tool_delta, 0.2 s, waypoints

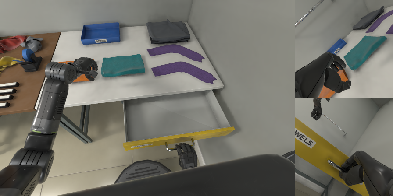R 158 716 176, -13 57 81, -10 -82 57, 0, tips 16 39 123, 21 51 125, 5 49 124, -12 52 121, -27 55 109. L -271 510 486, 2 97 26, -9 26 -96, 42, tips 15 -18 125, 21 -75 125, 4 -75 125, -13 -76 122, -27 -78 109. Base. Head -10 56. Camera 1434, 0 83 55, 100 0 0

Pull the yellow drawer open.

R498499496501500501500t503535481i498479490m500498499r501494497l500497499 L500500501499500500500t500500500m500500500r500500500l500500500 B499499500 E502500
